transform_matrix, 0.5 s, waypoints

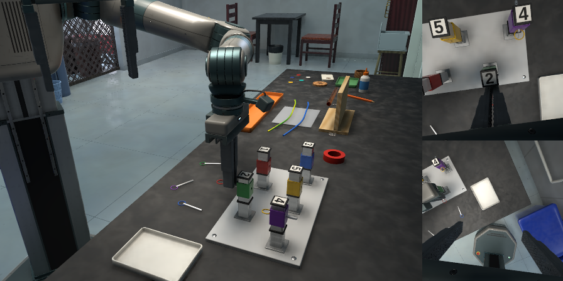R 598 117 365, 0 0 -100, 0 -100 0, 128. L 630 367 95, 1 1 -100, 57 -82 0, 4. Camera 1206 5 505, -80 44 -41, 50 87 -3
right matrix: 1.000 -0.001 -0.002 0.598 -0.001 -1.000 -0.002 0.117 -0.002 0.002 -1.000 0.365; gripper: 0.128
left matrix: 0.819 0.574 0.011 0.630 0.574 -0.819 0.010 0.367 0.015 -0.002 -1.000 0.095; gripper: 0.004

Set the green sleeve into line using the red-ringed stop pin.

right matrix: 1.000 -0.001 -0.003 0.598 -0.001 -1.000 -0.002 0.117 -0.003 0.002 -1.000 0.364
left matrix: 0.818 0.575 0.010 0.638 0.575 -0.818 0.010 0.373 0.014 -0.003 -1.000 0.095; gripper: 0.000
